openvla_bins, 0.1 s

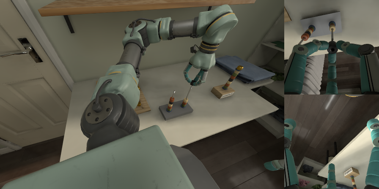R 407 188 265, 0 70 72, -38 -66 64, 142, tips 0 -82 147, 71 41 147, -71 41 147. L 245 -63 517, 0 69 72, 79 -44 42, 17, tips 0 19 145, 14 -7 144, -13 -6 145. Base. Head 67 46. Camera 550, 0 -70 -72

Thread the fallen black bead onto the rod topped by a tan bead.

128 128 128 128 128 128 255 128 128 128 128 128 128 128 128 128 128 130 130 128 128 128 3 128 128 128 128 128 128 128 128 128 128 128 128 128 128
